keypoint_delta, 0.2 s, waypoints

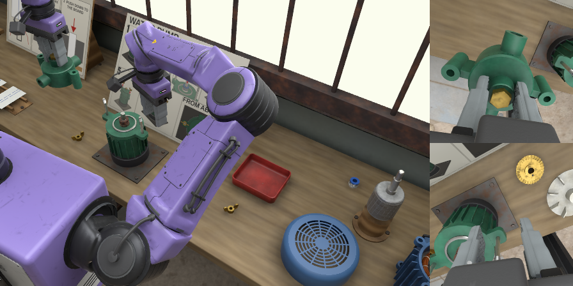R -138 686 750, 0 100 1, 66 0 -75, 44. L -393 593 859, 0 100 0, 89 0 -46, 31. Base. Camera 863, 1 72 69, 100 -2 0

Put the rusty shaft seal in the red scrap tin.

R445469514499500500499500500 L500498500491499504509499494
